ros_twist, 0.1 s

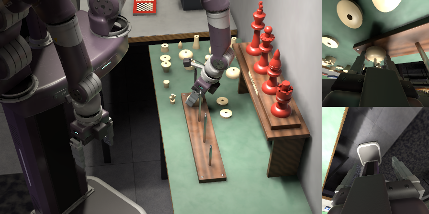R 315 -152 202, 0 0 -100, 0 -100 0, 94. L 280 348 38, -41 -7 -91, 17 -99 0, 56. Base. Camera 1049 -726 1163, -49 57 -66, 77 64 -2

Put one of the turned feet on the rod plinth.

right_twist: {linear: {x: 0.000, y: 0.000, z: 0.000}, angular: {x: 0.00, y: 0.00, z: 0.00}}
right_gripper: {position: 0.094}
left_twist: {linear: {x: 0.001, y: 0.000, z: -0.010}, angular: {x: -0.01, y: 0.03, z: 0.01}}
left_gripper: {position: 0.073}
cmd_vel: {linear: {x: 0.000, y: 0.000}, angular: {z: 0.00}}
